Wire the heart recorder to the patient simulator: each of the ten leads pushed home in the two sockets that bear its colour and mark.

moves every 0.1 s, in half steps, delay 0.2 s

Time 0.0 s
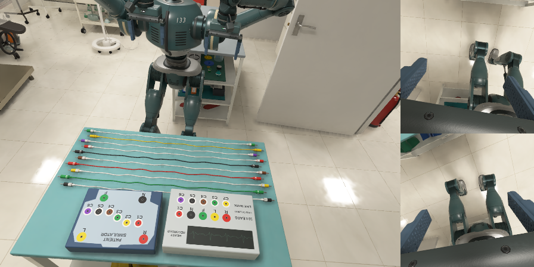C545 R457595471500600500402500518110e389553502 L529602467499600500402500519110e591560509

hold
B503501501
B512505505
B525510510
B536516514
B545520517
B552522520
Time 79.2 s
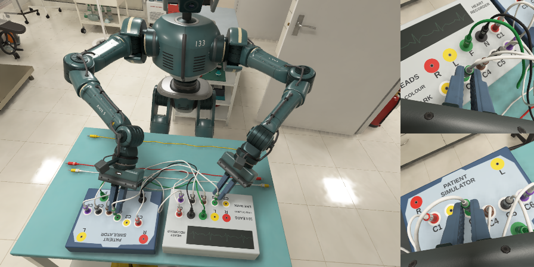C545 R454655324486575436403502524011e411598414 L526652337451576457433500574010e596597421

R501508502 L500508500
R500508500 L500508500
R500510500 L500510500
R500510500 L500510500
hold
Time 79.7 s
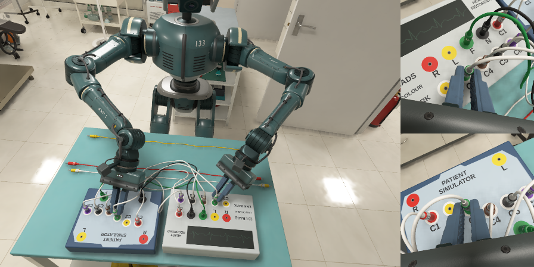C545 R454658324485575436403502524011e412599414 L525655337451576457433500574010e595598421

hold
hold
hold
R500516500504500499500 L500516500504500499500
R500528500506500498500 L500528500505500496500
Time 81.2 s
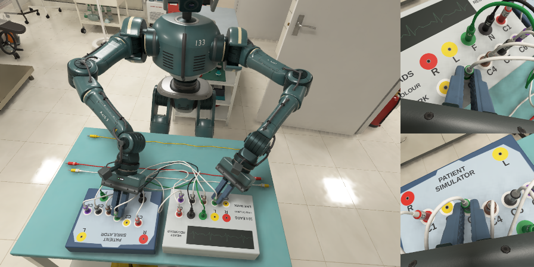C545 R454661324486575436403502524011e413602413 L525658337452576456433500574010e595600420

L500496500500500500500e500494500
Le500494500
hold
hold
hold
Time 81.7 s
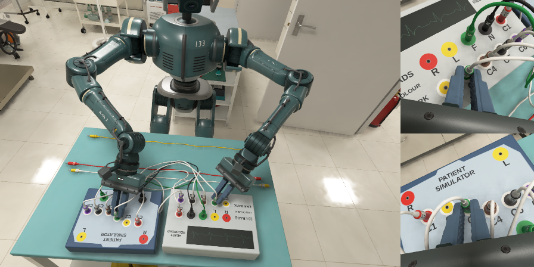C545 R454661324486576436403502524011e412601413 L525658337451576457433499574010e595600421

hold
R500496500
hold
hold
R500496500500500500510 L500496500500500500510
R500496500500500500508 L500496500500500500508
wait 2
R500496506 L504498505
R503482518 L512484511
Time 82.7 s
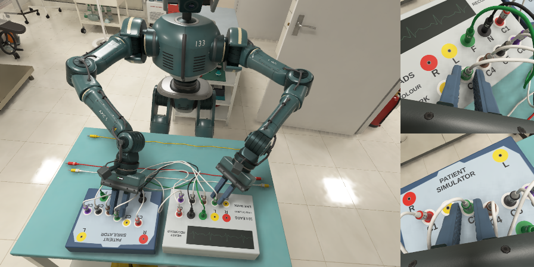C545 R454660324486576436403502523019e412600413 L525657337451576457433500574018e595600421

R504458534501498502500 L523462520
R502434556506494505500 L535440533503502495500e535464533
R490428572516486512500 L543434545506506484500e531456532
R475442583529474520500 L544442556510512470500e518452526
R465464584538464528507 L545460559516516462507e508452519
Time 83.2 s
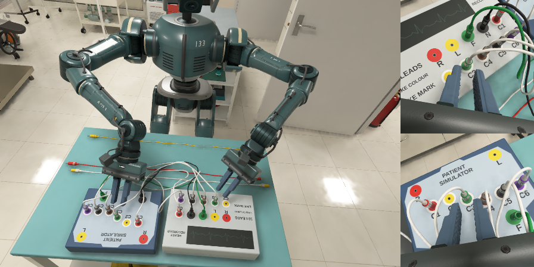C545 R455652331486576437402500521019e407594416 L530649342452577458434500575018e600595425

R458482582543462531500 L546476561517518459500e502458514
R455492580543462531500 L546488563516518457500
R455498580543460531500 L546498568516518457500
R453502579543460531500 L544502568516518457500
R451506580543462531500e484484515 L543506566516518457500
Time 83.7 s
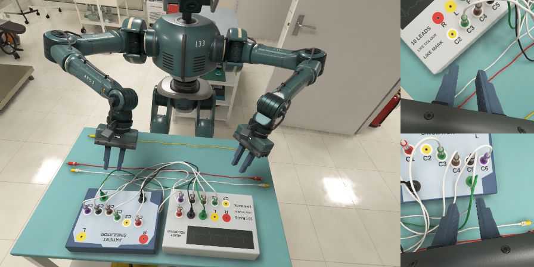C545 R446642353481589459404474487026e397584423 L543639358476593473447511584025e603584431

R450508578543462531500e488484514 L543510566516518457500
R450510578543460531500 L543514566516518457500
R450510576543460531500 L543516564516518457500e490480501
R450512576543462531500 L541516565516518457500
R450512576541462531500 L541518565516518457500
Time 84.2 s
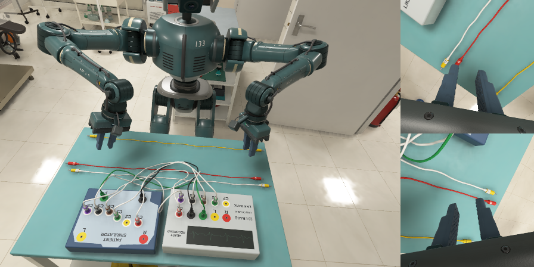C545 R433644375465592484428462442026e392580428 L554641376511599488467515593025e604578433

R451514573541462531500 L541522565516518457500
R451516571541462531500e495494506 L540524563516518457500
R451520571543462531500 L538528562514516458500
R451530571540464530500 L534540559515516460500
R451544571538464528500 L533556555516516462500e469514466
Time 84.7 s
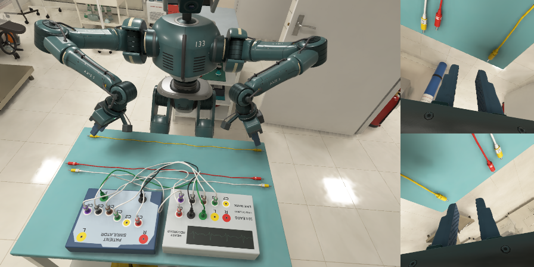C545 R419648395441581500466475409026e389580430 L566647394548587496490510599025e601575432

R460558560530472522500 L527566542512512471500e468524464
R474568539516486512500 L516568526506506484500
R489562518506496505500 L506558513503502495500
R497546505 L501540504
R501526502500500500500 L500522500500500500500
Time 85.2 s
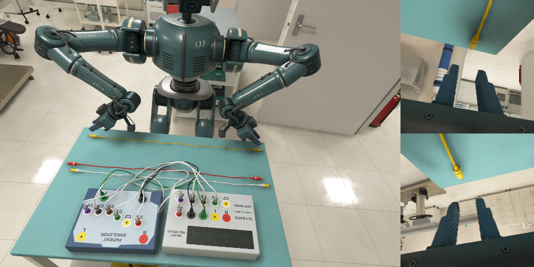C545 R407661411424565503496500400026e387586429 L574662407572570497503501600025e594581424

L500510500
hold
R499500498
hold
R496502499500500500494 L504502499500500500494
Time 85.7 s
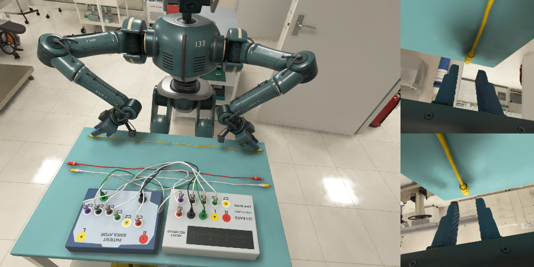C545 R407668412423564503496500400026e388590427 L574668407572569497504500600025e593584422

R488506502 L513506500
R484516503 L516516499
R486530502500498500500 L513530500e515530502
R492534500 L508534500e515538500
R498524499 L504526501
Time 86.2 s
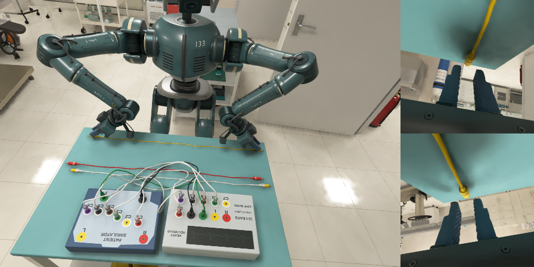C545 R404670412423564503496500400020e387591428 L576670407572569497504500600019e594585422

R500514500 L500514500
hold
hold
hold
R500504500502500499480 L500504500501500502480
hold
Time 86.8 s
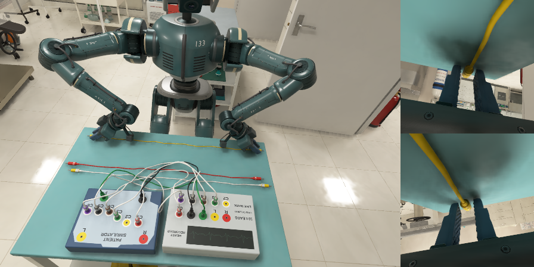C545 R404675412423564502497499400020e388594427 L577674407573569497503500600019e595591422

hold
hold
hold
hold
hold
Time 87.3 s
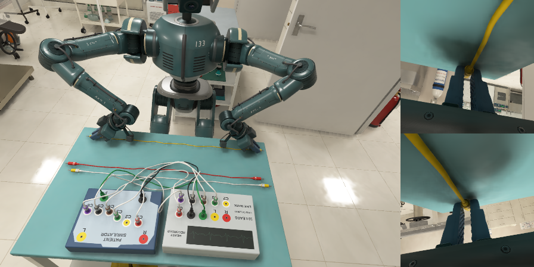C545 R404675412423564502497499400011e388594427 L577674407572569498503500600010e595591422

hold
R499484504 L500488500
R500460500501502498500 L499468498
R504424484496504493500e483450526 L495436491499500504500
R510400470490510488500e481438533 L489414485497498511500
R517398451480520477500 L484408474495494525500
R520410433470528463500 L478414463494490535500
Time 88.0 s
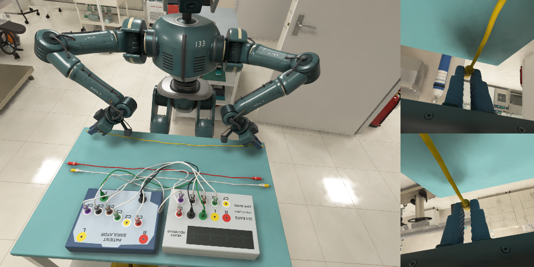C545 R404663410426567502495498400011e385588430 L576665406570571497503501600010e598587425

R523426416464532457500 L473424452492488542500
R525440405464534457500 L467434441491488545500
R527456398464534457500e498494507 L465446431491490545500
R528466393463534455500e502498499 L462458424491490545500e504496507
R530472391463534455500e504504493 L459468420489490547500e499500498
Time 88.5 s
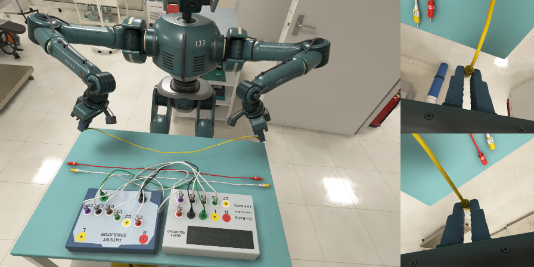C545 R410641389455589497463478410011e379580440 L569643393540591497492507599010e607578437

R531478390463534455500e507510488 L458476417489488547500
R533486388461534455500e509516483 L458486417491488547500
R532490386461534455500e509522481 L457490415489490545500
R532492386461534455500e512524478 L455494413489490545500
R532494386463534455500e514528477 L453500414489488547500
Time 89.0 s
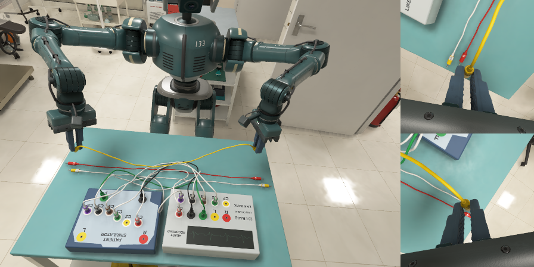C545 R419634359491596473426475437011e381581437 L558636371498600491478509597010e606580435

R532498384463534455500e520528471 L453504414489488547500
R533504381464532457500 L449508413490490549500
R535510374471524467500 L444516411488488552500
R534518372482516481500 L439524410490488549500
R531538395489508491500 L441532422493490538500
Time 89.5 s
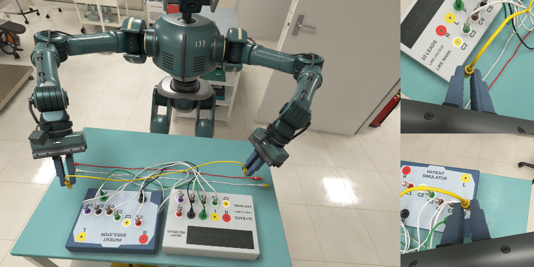C545 R427632327516580442405496469011e386588429 L544635347456587479465505594010e601588427

R524558420 L443536438493494525500e453540462
R515572452 L446540452496496516500e450536467
R508582491 L451550463498498507500e449530470
R501576516501500502500 L461550474
R497550526 L476536489
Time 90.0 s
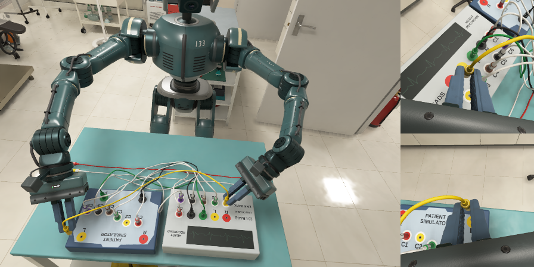C545 R433645305518575436403501474011e409600415 L530644329436571471458499591010e589601417

R501526523 L488520495
L498508499
hold
hold
hold
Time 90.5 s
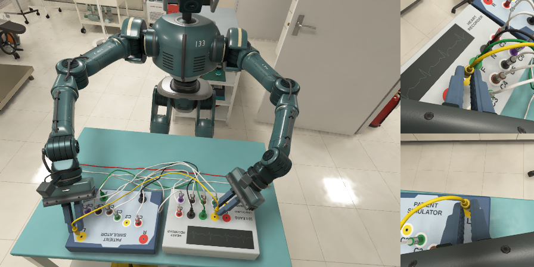C545 R432654309517575436403501474011e403604417 L525651326436571470458500591010e583605413

hold
R500508500 L498508501
R502514501 L498514501
R502514501 L500514500
R500510500 L500508500
R500508500e503498497 L500508500
R500508500 L500508500
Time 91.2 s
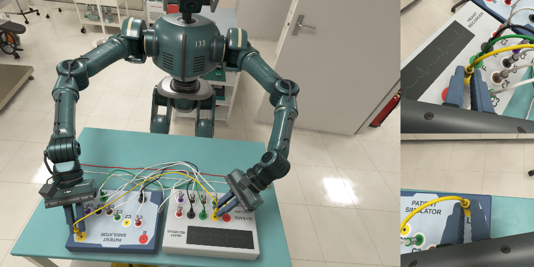C545 R433656310517575436403501474011e403605417 L525653326436571471458500591010e582606413

R500508500 L500508500
R500510500 L500508500
hold
L500506500
hold
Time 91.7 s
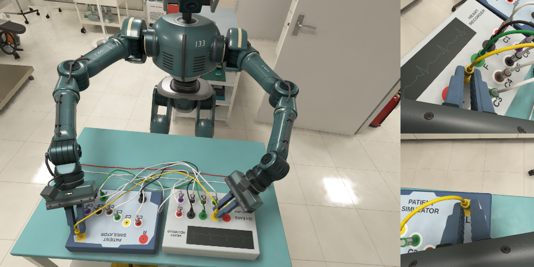C545 R433658310517575436403501474011e404606417 L525655326436571470458500591010e582608413

hold
R500514500502500501500 L500514500501500498500
R500526500504500501500 L500526500
R500534500506500500500 L500532500503500495500
R500536500 L501536502505502494500
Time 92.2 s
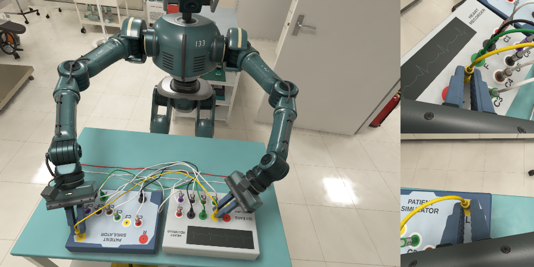C545 R433659310517575436403500474011e404606417 L525656326436571470458500591010e582608413

R500542500507500502500 L501542502
R498544501 L502542501505502494500
R499540502
R499538502
R499526502 L501530502506500494500
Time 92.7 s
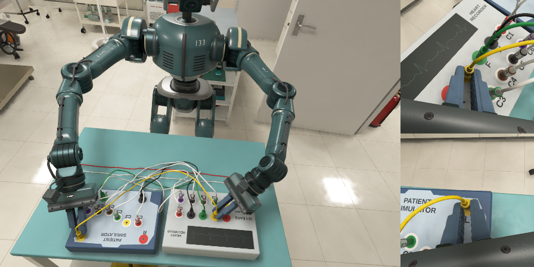C545 R433661309517575436403501474011e406608416 L525658326436571470458501591010e581610413

R500514500507498502500 L500516500505500496500
R500504500502500501500 L500506500504500499500
R500496500500500500500 L500498500502500501500
R500494500 L500496500
hold
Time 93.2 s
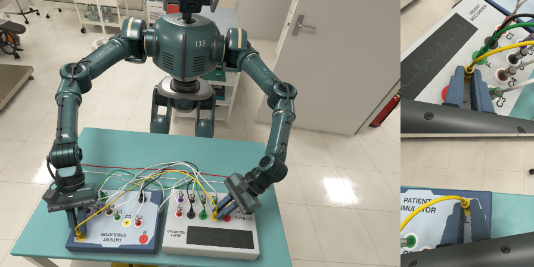C545 R433661309517576437403501474011e405608416 L525658326436571470458500591010e582610413

hold
R500494500498500499510 L500496500498500501510
R500494500498500499508 L501496502498500501508
hold
hold
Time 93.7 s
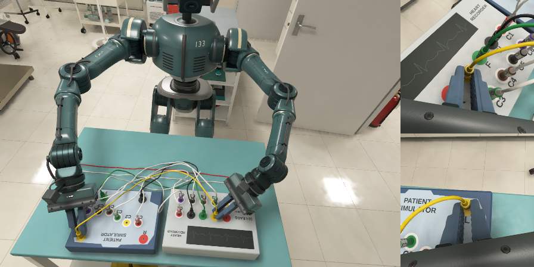C545 R433661309518575437403501474016e404608417 L525658326436571471458500591010e582609413

R498496507 L505496503
R495482518 L514484506e514486504
R490458535504496505500e461460516 L529462514503502495500e524464511
R483434553510490514500e456438526 L545440524504504484500
R476428566520482523500 L552434532505508469500
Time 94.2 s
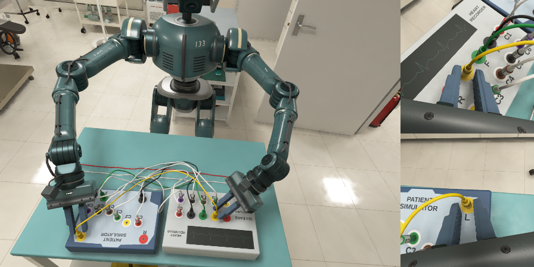C545 R432658311518575436403501474019e401606418 L526656326436571470458500591018e584608414

R471444571529472533500 L551444539509510455500
R468466573536466541507 L548460542513510446507
R464482574536464543500 L551476549512512442500
R463492576536464543500 L550490556512514442500
R461500577536466543500e502470506 L549500558512512444500e492452509
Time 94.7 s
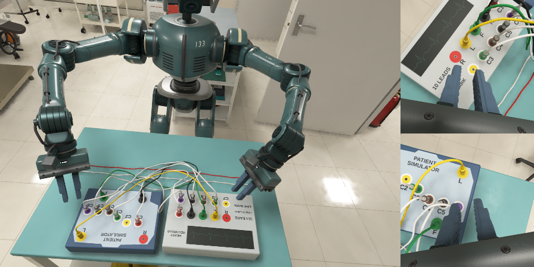C545 R426643328508589455413484454025e394592423 L539641336460589479465506594019e588591417

R459506577536466543500 L545508559512512444500e490456507
R459510577536464543500 L546514561512512442500e489464505
R460514575536464543500 L545518559512512444500e485474500
R460518575537466545500 L543524558512512444500e480480496
R459522573536466543500 L540530557512512444500e476490490
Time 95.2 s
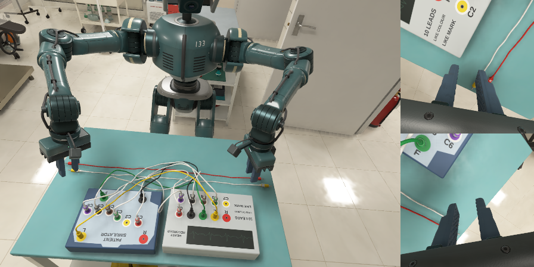C545 R415643349479596484442474423026e393584426 L553641352510599491482511598025e587579420

R461524570536466543500 L537534554512512444500e479510486
R462534568536466543500 L532544549512512444500e472524477
R467546562534466542500 L529558541512512444500e458530471
R473560550529472533500 L521566529509510455500e453534470
R483572532519484521500 L510570518506506473500
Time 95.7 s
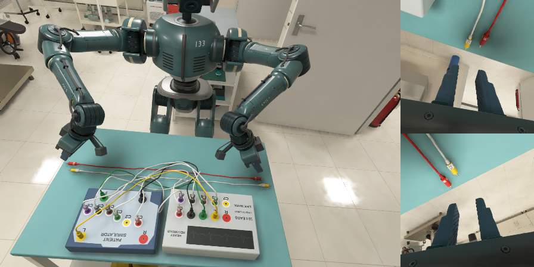C545 R404650368443582501480487403026e393583426 L563650367559581497498505600025e581579417

R492566515510492512500 L505560509504504486500
R497548505 L503544503
R501526502 L500524500
hold
hold
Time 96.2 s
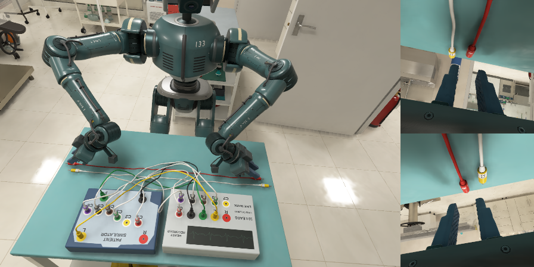C545 R400666376428569503496501400026e395590423 L567667371577564497504500600025e573588411

hold
R491504498500500500494 L508504500500500500494
R483510499e485512507 L515510500e513512502
R484524501e483526505 L515524502e517530501
R488534502500498500500 L511534501
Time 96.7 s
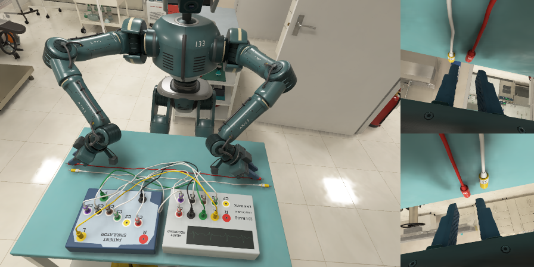C545 R399668376428569503496500400022e395591423 L567668371577564497504500600023e573589411

R494530500 L506530500
R498520499 L502520499
hold
hold
hold
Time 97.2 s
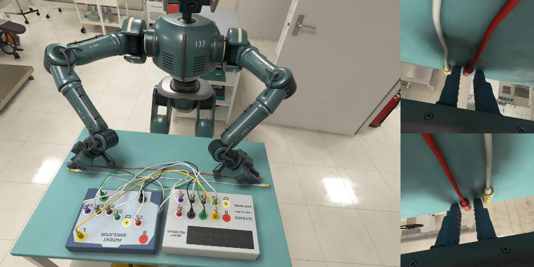C545 R396674376428569502497500400019e393596423 L570674371577564497504500600019e575595411

R501506502499500498481 L500504500501500502480
hold
hold
L500504500500500500500
hold
